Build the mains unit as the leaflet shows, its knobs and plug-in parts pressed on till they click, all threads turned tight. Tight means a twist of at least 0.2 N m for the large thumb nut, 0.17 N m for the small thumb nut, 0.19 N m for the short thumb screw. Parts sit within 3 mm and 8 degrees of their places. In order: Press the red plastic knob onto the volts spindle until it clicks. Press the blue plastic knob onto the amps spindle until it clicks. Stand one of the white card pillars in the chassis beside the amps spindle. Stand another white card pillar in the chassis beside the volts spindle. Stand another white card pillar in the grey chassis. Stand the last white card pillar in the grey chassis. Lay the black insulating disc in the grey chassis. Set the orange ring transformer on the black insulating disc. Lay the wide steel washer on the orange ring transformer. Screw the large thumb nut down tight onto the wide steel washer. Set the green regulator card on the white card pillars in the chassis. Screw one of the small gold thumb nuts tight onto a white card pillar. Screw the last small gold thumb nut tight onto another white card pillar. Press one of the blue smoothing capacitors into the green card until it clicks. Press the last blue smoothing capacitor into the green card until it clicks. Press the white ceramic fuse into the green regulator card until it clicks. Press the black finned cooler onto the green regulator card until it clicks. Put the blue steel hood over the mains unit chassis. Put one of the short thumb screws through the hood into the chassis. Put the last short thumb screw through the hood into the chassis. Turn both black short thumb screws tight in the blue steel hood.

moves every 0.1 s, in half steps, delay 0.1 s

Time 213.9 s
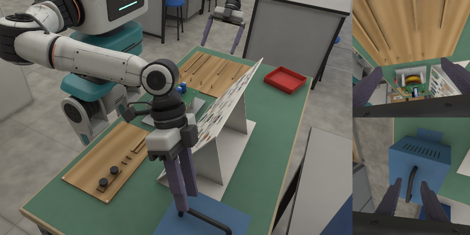C541 R513632332524588460546526585041e425569383 L553644531469577444588500452128e521586623

hold
R503498497500500500491 L499496497500500500460
R523486486 L490476487500500500460
R545478475 L477460473500500500460
R546496473 L455470447
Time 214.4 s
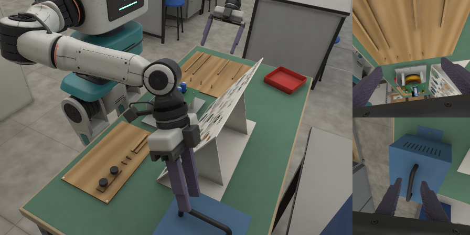C541 R515630331525588460546526585041e428569383 L552642530469577444588500452128e521585622

R535518478 L435490421
R519518486 L428504412500500500460
R507506494 L435512421498500499472
L457524452
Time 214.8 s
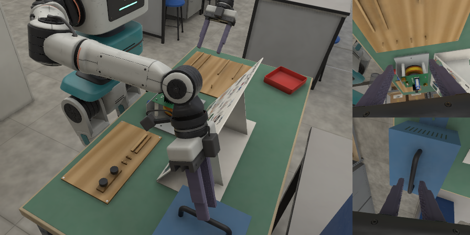C541 R522632326524589460546526585032e439571386 L538639513470577444588500452060e526586618

L481532479
L496522494499500502500
R500500500
L500502500
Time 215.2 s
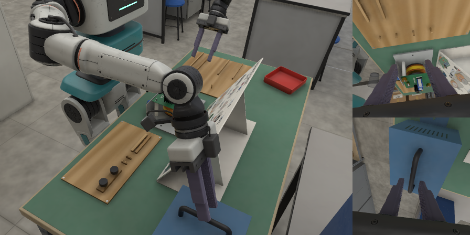C541 R523632326524588460546526585032e439571386 L534644508469577444588500452060e527587617

hold
R500502500
R502518496
R501534492
